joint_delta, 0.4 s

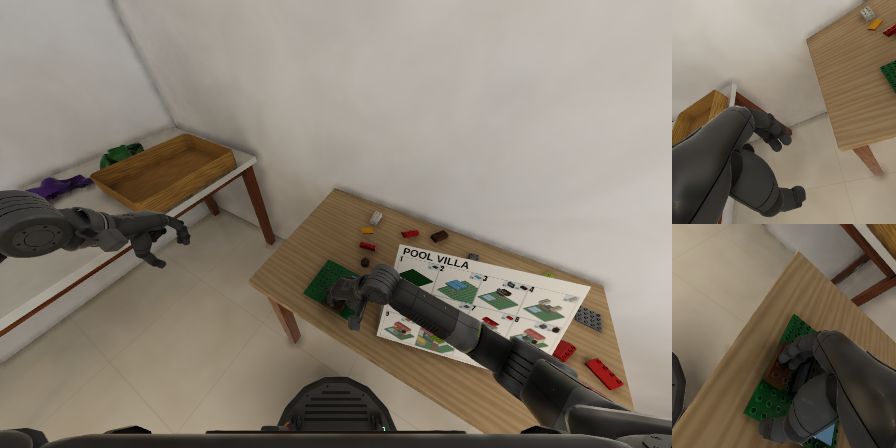R joints 25 26 -57 104 36 -64 -2, 350 -26 48, -6 -10 -99, 51 85 -12, 70, tips 15 5 125, 24 90 126, 6 90 126, -10 40 66, -22 39 59. L joints 47 96 -51 125 79 -49 21, 371 373 312, 0 -1 -100, -97 26 0, 50, tips 15 -14 124, 24 -79 125, 7 -80 125, -10 -40 66, -22 -39 60. Torso joints 373. Base. Head 0 47. Camera 70 2 725, 68 0 -73, 0 -100 0

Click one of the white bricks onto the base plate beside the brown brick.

R487538531577520524507499t500500500i500499500m500499499r500500500l500500499 L500501500501500500501499t500500500i500500500m500500500r500500500l500501500 B500500500
